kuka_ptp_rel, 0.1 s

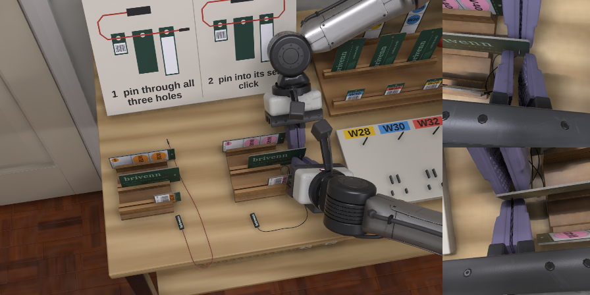R joints -4 -2 -17 71 46 -68 81, 304 1 29, -10 70 -70, 99 14 0, 1. L joints -8 15 -34 80 58 -36 91, 299 47 28, 24 -69 -69, -97 -11 -23, 10. Torso joints 669. Base. Camera 475 443 884, -3 -46 -89, -100 4 2

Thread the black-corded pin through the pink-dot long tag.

R: GRIP(0.0)
L: GRIP(16.9)
